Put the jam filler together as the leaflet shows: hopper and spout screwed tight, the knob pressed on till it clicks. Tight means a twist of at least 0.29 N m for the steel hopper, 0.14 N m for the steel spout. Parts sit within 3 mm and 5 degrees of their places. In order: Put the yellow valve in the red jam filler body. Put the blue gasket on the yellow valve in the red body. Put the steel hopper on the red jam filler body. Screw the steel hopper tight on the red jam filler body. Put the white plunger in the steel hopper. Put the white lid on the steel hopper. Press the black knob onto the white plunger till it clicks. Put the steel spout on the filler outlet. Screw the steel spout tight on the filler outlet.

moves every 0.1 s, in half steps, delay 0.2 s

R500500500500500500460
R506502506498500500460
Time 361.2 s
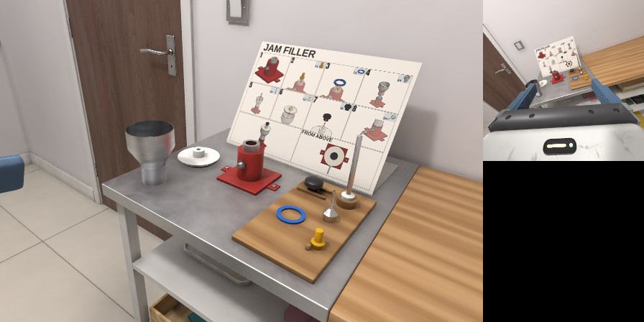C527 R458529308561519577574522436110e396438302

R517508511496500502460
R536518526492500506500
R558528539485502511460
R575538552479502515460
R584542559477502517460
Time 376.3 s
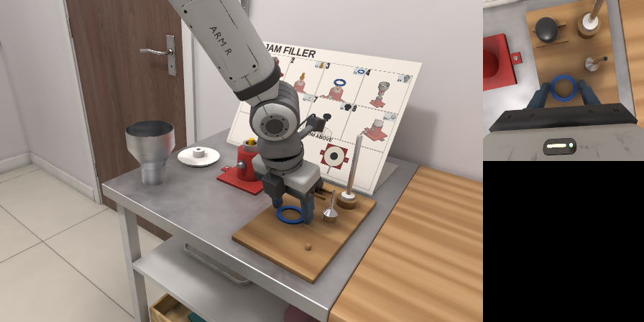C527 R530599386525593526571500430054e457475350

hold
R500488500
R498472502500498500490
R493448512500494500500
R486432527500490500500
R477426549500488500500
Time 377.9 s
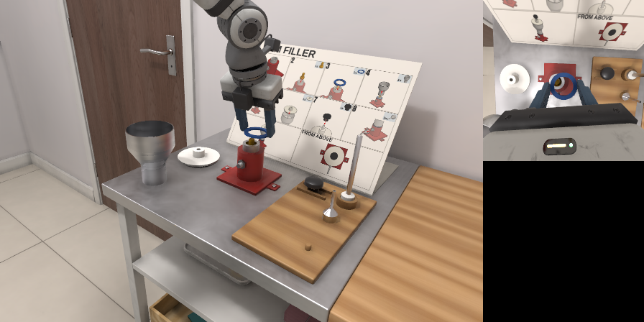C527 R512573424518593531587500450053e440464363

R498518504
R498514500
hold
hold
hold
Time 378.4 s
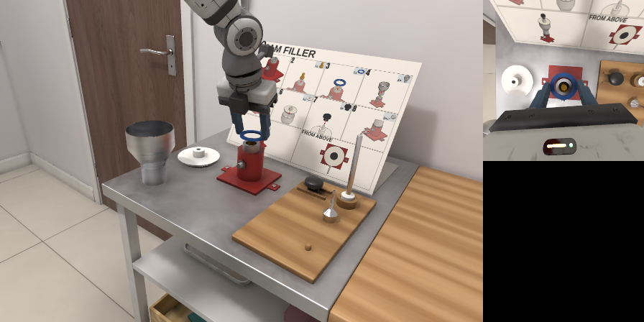C527 R511576427517593531587500451053e441466365

hold
R500504498498498500500
R500506496494498502500
R498508496
R498508496
R498508496
R498508496
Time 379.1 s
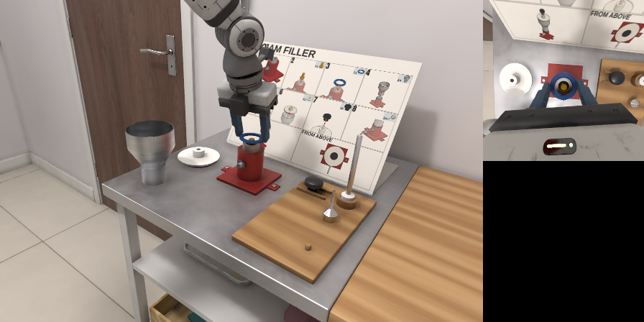C527 R511578426516594529588500452053e441466366

R498508498
R498508500
R500510500
R500510500
R500510500
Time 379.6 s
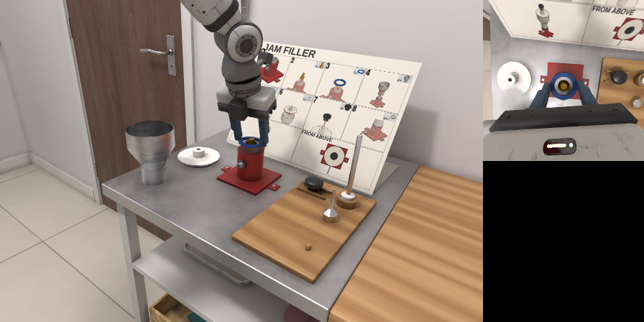C527 R511580426516594529588500452053e442467366

R500508500
R500510500
R500510500
R500510500
R500508498
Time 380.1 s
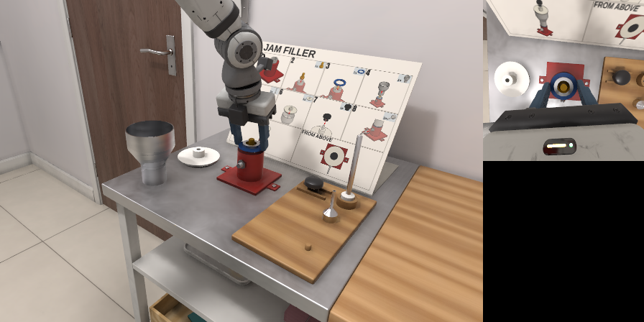C527 R511583426516594529588500452053e443469367

hold
hold
R500500500
hold
hold
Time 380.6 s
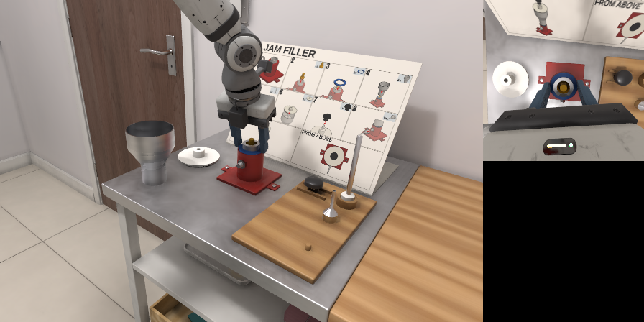C527 R511583426516594529588500452053e443469367

hold
hold
hold
R500500500500500500514
R500500500500500500513
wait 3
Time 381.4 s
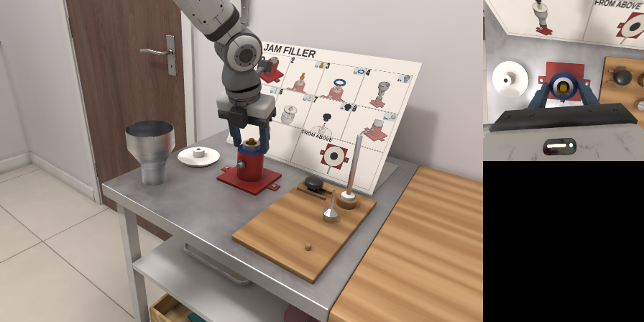C527 R511584426516594529588500452066e443469367

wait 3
R498486500
R498472500500496500500
R496460498496484498500
R492458498492474496540
R482460499490466497540
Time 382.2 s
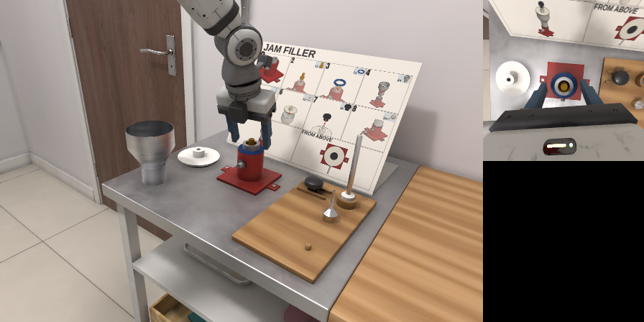C527 R510579426515595529590499456066e442467366

R470464498490462497540
R462470496492460496537
R458472496492462494500
R456476497490462497500
R454478497490462497500
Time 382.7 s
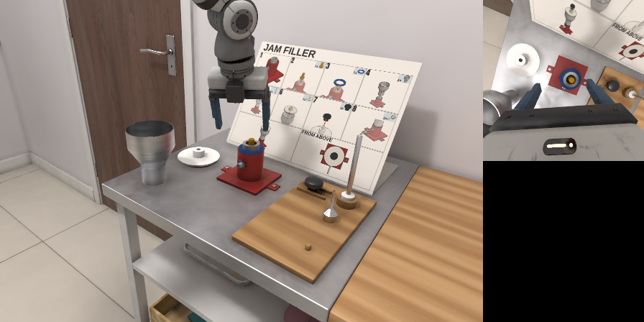C527 R503570425510596525599493487100e436461364

R454482499490460497500
R452482497492460496500
R452482497492460498500
R452484497492462498500
R454486497490462497500
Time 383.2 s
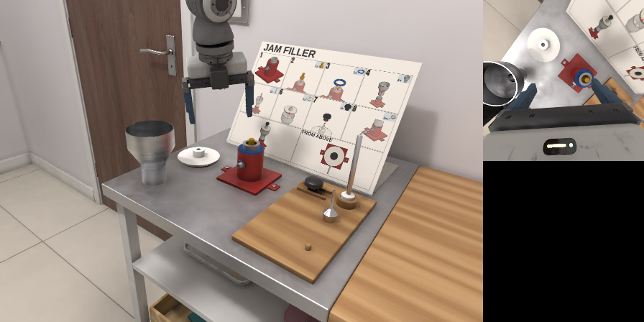C527 R491566424506598520597490522110e429456363

R452488497490460497500
R450488497492460498500
R452490497492462498500
R452492495492462498500
R452492497492460498500
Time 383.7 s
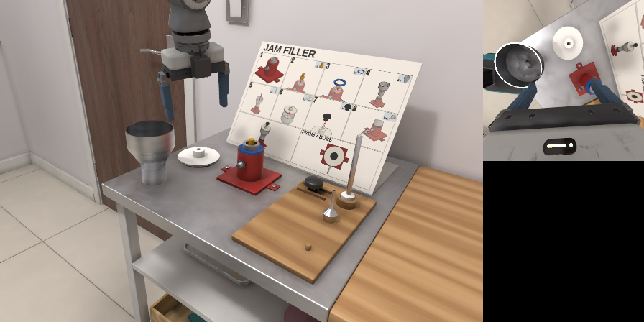C527 R479563423503599514584490554110e422452362

R450494497492460500500
R450494497492460500500
R450498495492462498500
R452502495492462498500
R454508497492462500500
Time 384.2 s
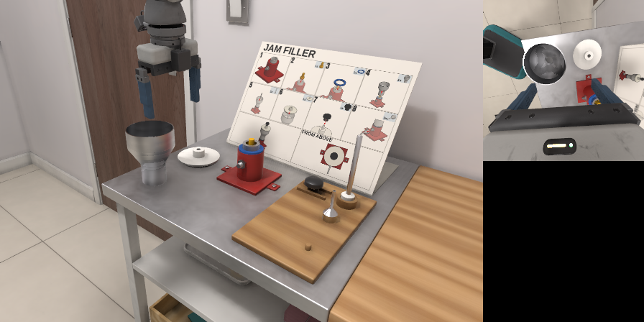C527 R466561422501600507560493580110e416449362

R458514496492462500500
R468522498492466500500
R482526497494472500500
R494526498496482500500
R498520500498488500500
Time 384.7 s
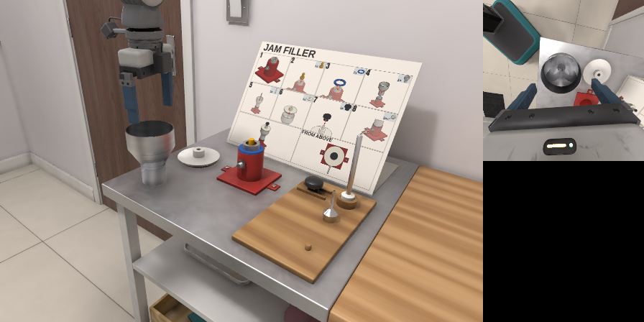C527 R457565421500600501533499594110e413449364

R498510500
hold
hold
hold
R498506498
R496516498
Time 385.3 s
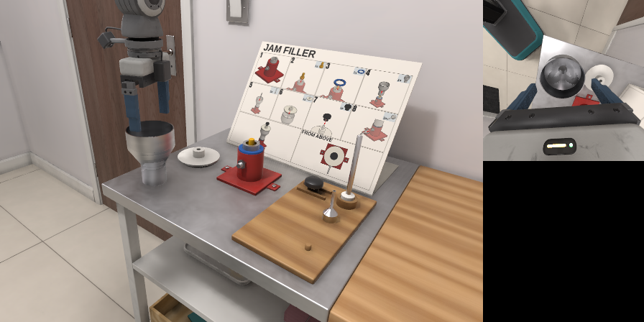C527 R457568421500600500528500596110e414450365

R494530498
R496540498
R498542498
R500538498
R500526500
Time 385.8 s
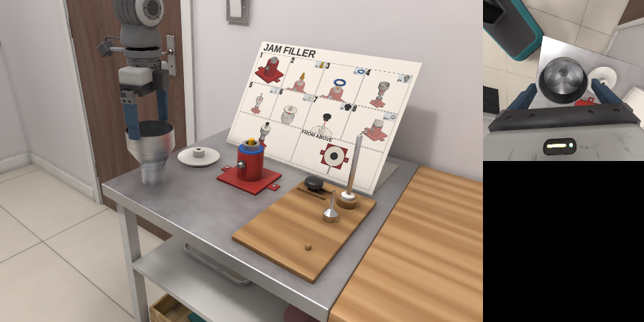C527 R456575421500600500528500596110e416452368

R500516500
R500508500
hold
hold
R500498500500500500460
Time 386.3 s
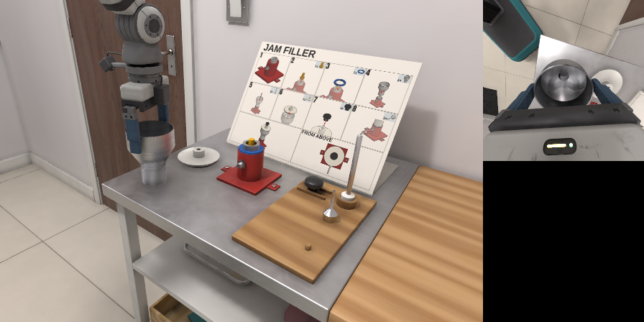C527 R456580421500600500528500596110e417454370

R500498500500500500460
R500498500500500500460
R500500500500500500460
R500500500500500500490
R500500500500500500490
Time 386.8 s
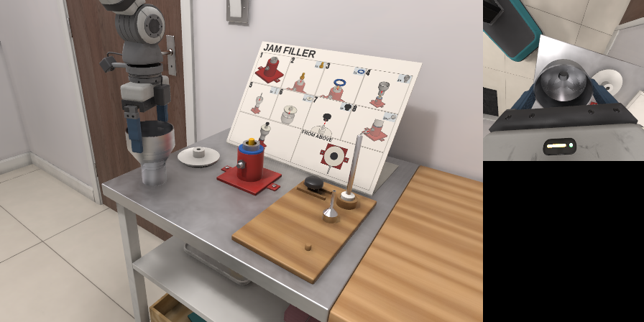C527 R456580421500600500528500596099e417454370

R500500500500500500490
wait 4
R500488500
R502472500500496500500
R512446501500486500500
R526428500500476500500
R550420503500468500500
R570424506500462502500
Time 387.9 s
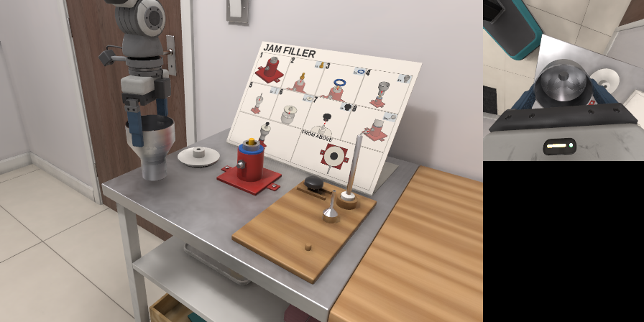C527 R458573421500600500522500598099e415451366

R589432507500460502500
R597442508500462500500
R601450508502462498500
R603456508502462500500
R605462506502460500500
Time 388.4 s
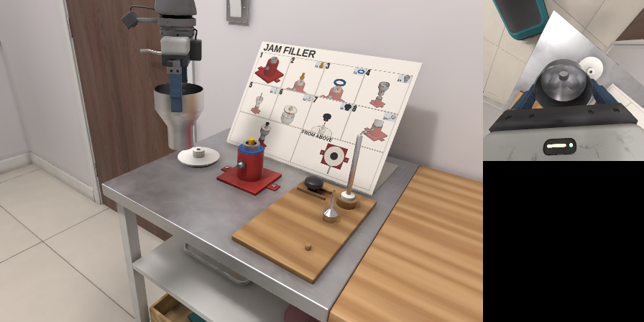C527 R478556423499600500490500599099e422453364

R605470506500462500500
R599482506500464498500
R589494507500468498500
R564510504500474498500
R540522502500482500500
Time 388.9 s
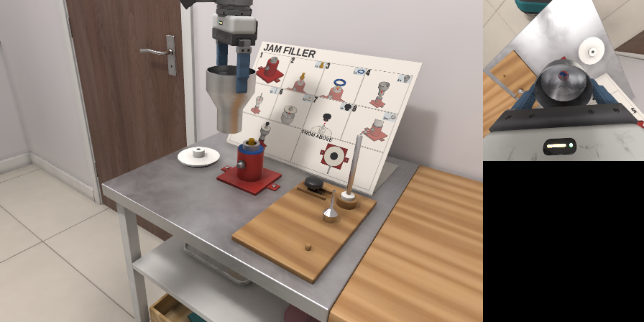C527 R503549424500600500457500590099e436464368

R516524501502488500500
R504518500
R498510500
R498504500500498500500
hold
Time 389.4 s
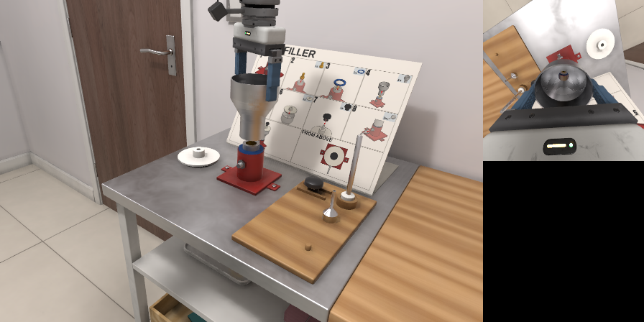C527 R511554425500600501447499585099e441468370

hold
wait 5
R498498500
R498504500
R498508500
R500510500
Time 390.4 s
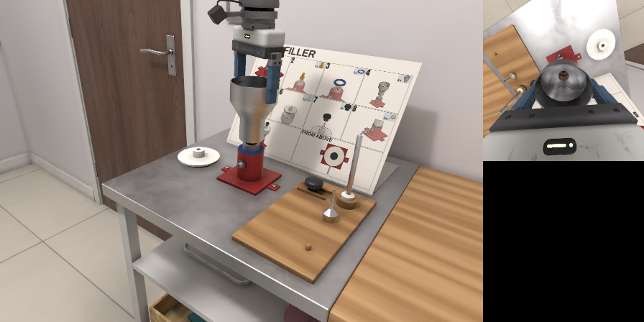C527 R510554425500600501446499584099e441469370

R500508500
R500506500
R498506500
R498506500
R498506500
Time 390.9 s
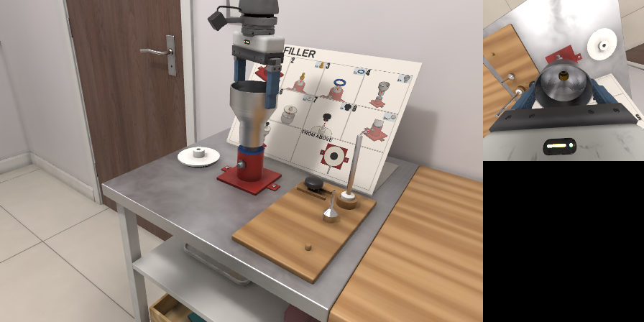C527 R510557425500600501446499584099e441469370

R500506500
R500504500500500500500
R500498500
hold
hold
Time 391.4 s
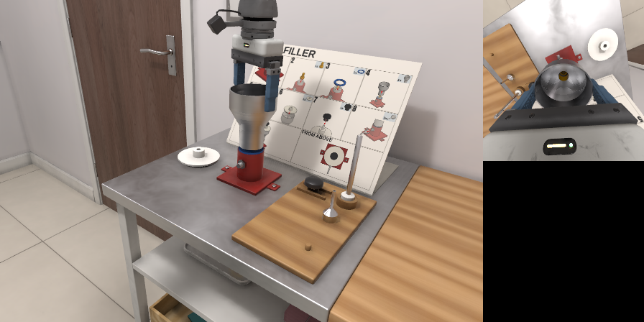C527 R510558425500600500446500584099e441470371

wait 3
R500498500500508500500
R500500500500528500500
R500502500500550500500
R500502500500568500500
R500502500500582498500
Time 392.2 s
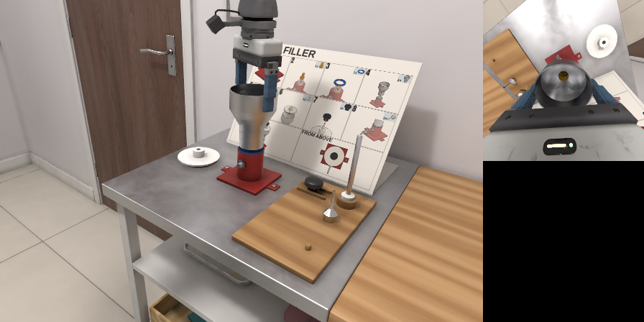C527 R510558425500600500462500592099e441470371

R500502500498592498500
R500504500498598500500
R500504502498602500500
R500504502498602500500
R500504502498602500500
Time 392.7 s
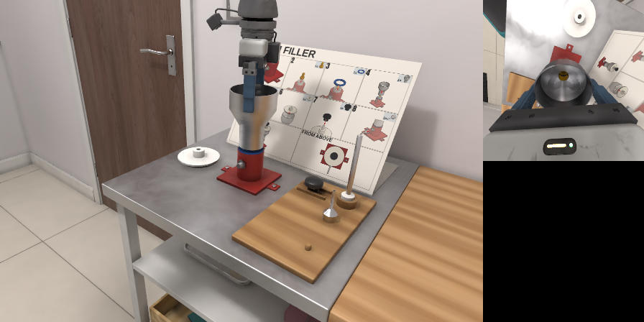C527 R510558425500600501539499592099e441470370

R500504502498602500500
R500502502498602500500
R500502502498602500500
R500502502498602500500
R502502502498602500500
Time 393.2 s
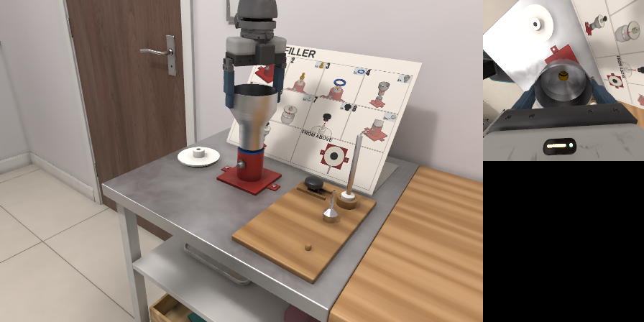C527 R510558425500600501596499527099e441469370

R502502504498602500500
R502504504498602500500
R502504504498578500500
R502504504500540500500
hold
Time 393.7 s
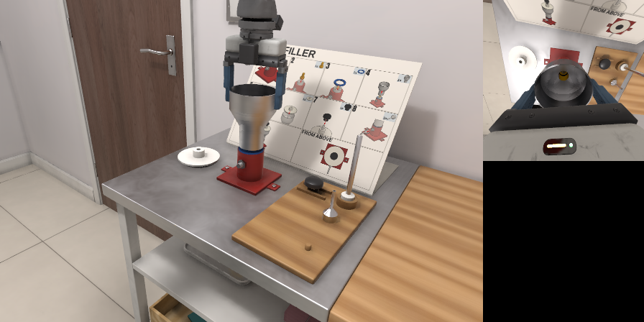C527 R510559425500600500584500446099e441470371

hold
R500500502500500500500
hold
hold
hold
hold
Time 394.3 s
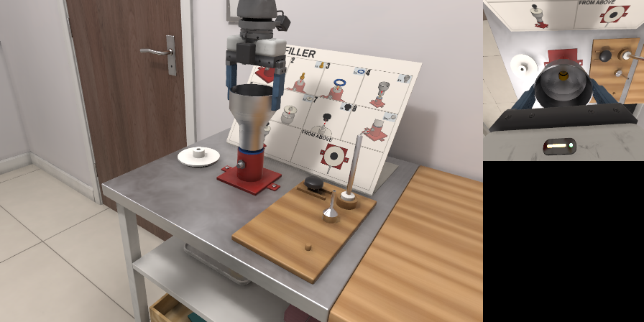C527 R510559425500600500581500441098e441469371

R500498500500500500500
hold
hold
hold
R500500500500500500514
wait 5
R500500500500484500500
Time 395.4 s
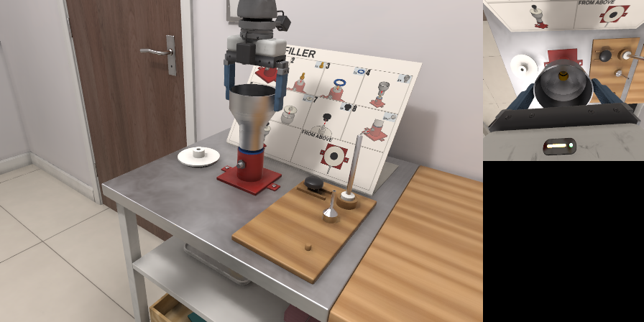C527 R510559425500600500581500441110e441469371

R502502502500442500500
R502504502500404500500
R500504502500386502500
R500502500500384502500
R500500500502384502500
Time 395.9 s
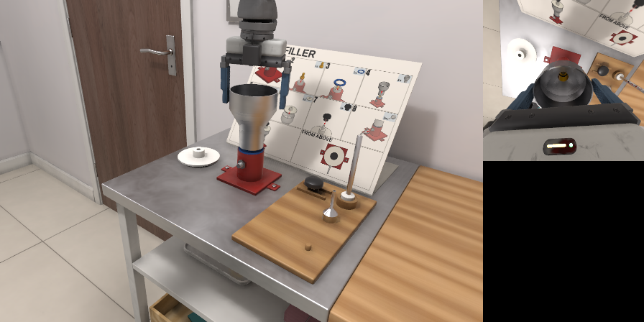C527 R510559425500600500600500492110e441470371

R500498500502384500500
R500498500500382500500
R500498500500382500500
R500500500500382502500
R500500498500384502500
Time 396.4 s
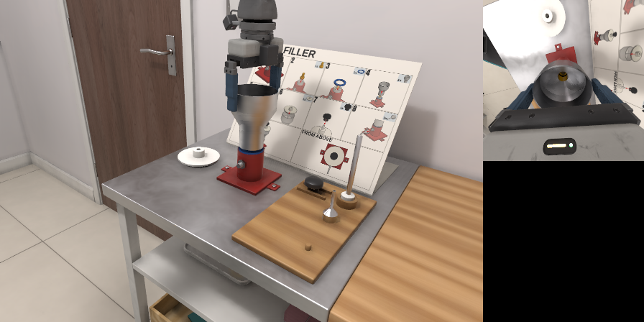C527 R510559426501600500559500581110e441470371

R498500498500384502500
R498500500500384500500
R500500500500382500500
R500500500500382500500
R500500500500382502500
